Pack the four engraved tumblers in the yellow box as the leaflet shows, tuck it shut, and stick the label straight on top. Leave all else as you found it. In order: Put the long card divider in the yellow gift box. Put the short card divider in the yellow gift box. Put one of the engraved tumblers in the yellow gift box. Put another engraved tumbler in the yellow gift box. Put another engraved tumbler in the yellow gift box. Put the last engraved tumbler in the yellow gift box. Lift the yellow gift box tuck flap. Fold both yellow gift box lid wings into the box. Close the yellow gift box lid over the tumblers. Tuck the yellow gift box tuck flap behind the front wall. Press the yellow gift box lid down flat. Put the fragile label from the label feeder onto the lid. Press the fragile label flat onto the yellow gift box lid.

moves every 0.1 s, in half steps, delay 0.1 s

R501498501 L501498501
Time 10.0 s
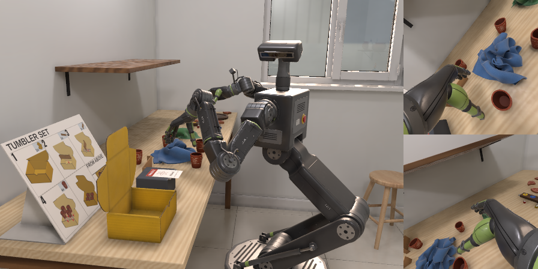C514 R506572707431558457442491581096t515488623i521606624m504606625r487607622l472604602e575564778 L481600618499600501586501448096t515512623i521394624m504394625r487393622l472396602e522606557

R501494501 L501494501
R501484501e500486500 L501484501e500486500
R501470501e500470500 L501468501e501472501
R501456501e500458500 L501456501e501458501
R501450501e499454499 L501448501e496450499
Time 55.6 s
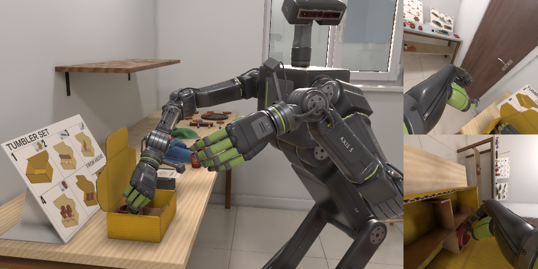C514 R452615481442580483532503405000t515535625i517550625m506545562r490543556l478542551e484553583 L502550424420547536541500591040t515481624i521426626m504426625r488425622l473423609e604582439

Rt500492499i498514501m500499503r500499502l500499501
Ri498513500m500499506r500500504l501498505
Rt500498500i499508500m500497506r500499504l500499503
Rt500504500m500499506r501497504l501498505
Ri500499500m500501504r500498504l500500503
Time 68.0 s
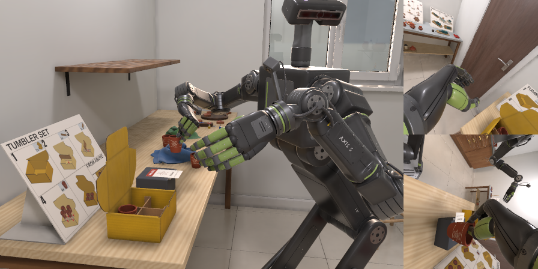C514 R481587572454577456569500428000t515537624i517551625m507545563r490543556l478541551e521569670 L502550424420547536541500591040t515481624i521426626m504426625r488425622l473423609e604582439

R463500397497510500500
R462500394499516501500
R461502392499520501500
R462504394499526501500
R462508394499532501500
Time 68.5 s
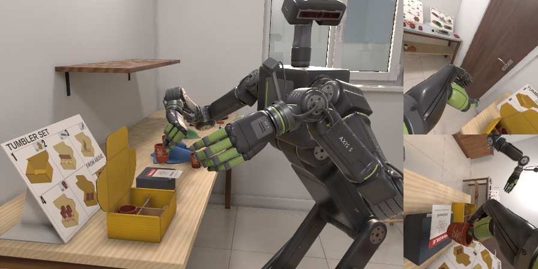C514 R470589545450577461561500421000t515537624i517551625m507545563r490543556l478541551e502582643 L502550424420547536541500591040t515481624i521426626m504426625r488425622l473423609e604582439

R462508394499536501500
R463510397499538501500
R463510397497538503500
R463510397497540503500
R466508408499536501500
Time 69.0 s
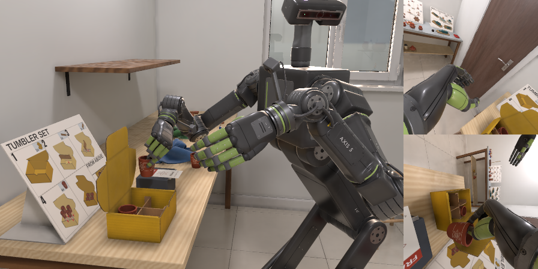C514 R460592517440577479533500406000t515537624i517551625m507545563r490543556l478541551e495586614 L502550424420547536541500591040t515481624i521426626m504426625r488425622l473423609e604582439

R473506426499528501500t502511496i501490496
R481504450499520501500
hold
R499498499
R500498503
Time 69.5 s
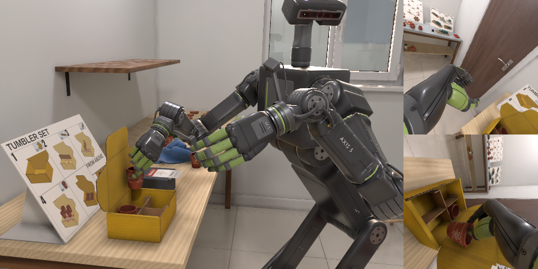C514 R453594500437577493511500401000t516537624i517551625m507545563r490543556l478541551e496585594 L502550424420547536541500591040t515481624i521426626m504426625r488425622l473423609e604582439

hold
R501510501501500501500
R506534503504500501500
R507556504504500501500
R502568504
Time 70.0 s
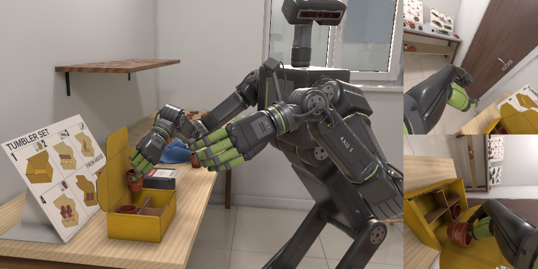C514 R453598500436577494511501401000t516537624i517551625m507545563r490543556l478541551e497587595 L502550424420547536541500591040t515481624i521426626m504426625r488425622l473423609e604582439

R502570504
R500556503
R501540501
R501528501
R501518501t501506498i501494498
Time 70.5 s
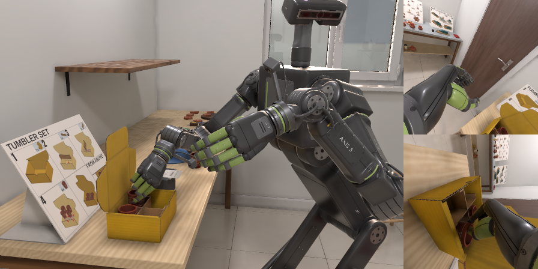C514 R453614501436577495511503401000t516537624i517551625m507545563r490543556l478541551e501593597 L502550424420547536541500591040t515481624i521426626m504426625r488425622l473423609e604582439

Rt500501500i500499500
Rt500498500i500502500
Rt500496500i499504500
Rt500494500i499509499m500499502r500499502l500499501
Rt500494500i499512499m500499506r500498504l500499503
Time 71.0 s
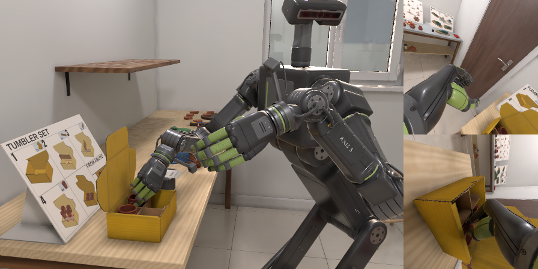C514 R453617501436577495511502401000t515534624i517552626m507545563r490543556l478541551e502593597 L502550424420547536541500591040t515481624i521426626m504426625r488425622l473423609e604582439

Rt500496500i499509499m500498507r500496505
Ri500504500m500500507r500498506l501499505
Rm500500505r500500504
Ri500499500m500501503r500501503l500500503
Rm500500502r500500502l500500502
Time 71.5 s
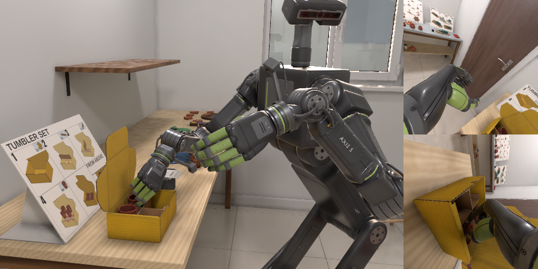C514 R453617501436577495511502401008t515529624i516562625m507543572r490540563l479540556e502593597 L502550424420547536541500591040t515481624i521426626m504426625r488425622l473423609e604582439

Rm500500502r500500502l500500502
Rr500500502
hold
R503498503l501500501
R504498504
R503498506l500499501
